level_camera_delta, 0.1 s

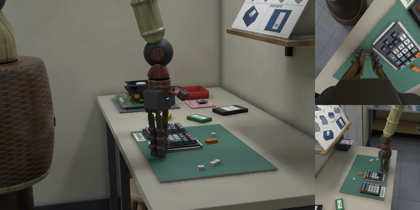R -3 450 1389, 0 100 0, 55 0 84, 20. Base. Camera 483, -1 23 97, 100 3 0

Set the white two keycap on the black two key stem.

R500500500500500500493
